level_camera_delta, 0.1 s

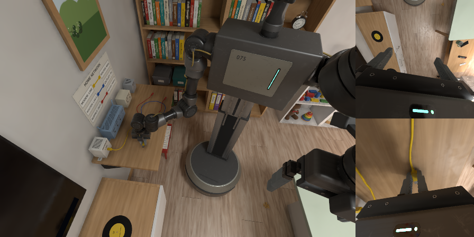R -225 954 540, 0 99 -11, 100 0 -3, 14. L 239 333 71, 0 100 0, 91 0 -42, 110. Base. Camera 969, 0 79 62, 100 0 0

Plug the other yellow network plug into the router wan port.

R500493500500500500486 L500500500 B500500500
